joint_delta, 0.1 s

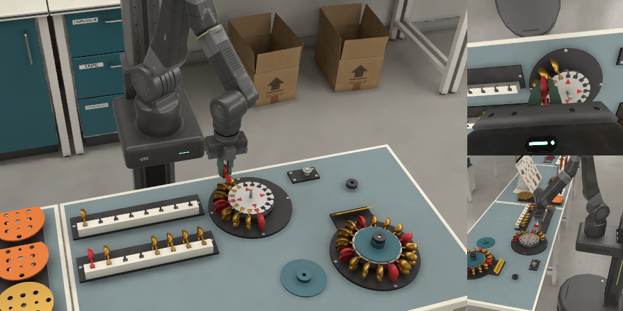R joints -30 27 108 0 45 29, 411 126 96, -1 -1 -100, -2 100 -1, 14. Torso joints 484. Base. Camera 1700 -256 1313, -72 23 -65, 27 96 3

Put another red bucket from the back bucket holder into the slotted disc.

R423509507508484572486
